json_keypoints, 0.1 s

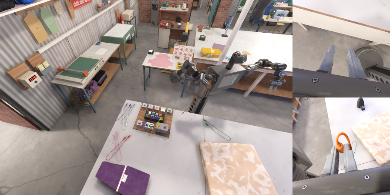R 255 -422 1560, 51 70 -50, 81 -59 0, 12. L 337 521 1268, 46 -27 -85, -50 -87 0, 27. Base. Camera 961 -1225 2391, -64 17 -75, 27 96 -1
{"right": {"points": [193.7, -505.7, 1620.1, 242.3, -412.6, 1559.9, 267.9, -431.5, 1559.8]}, "left": {"points": [282.5, 552.9, 1369.8, 325.4, 500.6, 1267.9, 348.8, 541.1, 1267.7]}, "base": [0.0, 0.0, 0.000]}

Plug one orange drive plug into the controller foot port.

{"right": {"points": [195.2, -504.5, 1620.6, 248.5, -415.0, 1560.3, 264.6, -426.8, 1560.2]}, "left": {"points": [281.1, 554.2, 1369.6, 324.2, 501.9, 1267.9, 347.5, 542.4, 1267.7]}, "base": [0.0, 0.0, -0.013]}
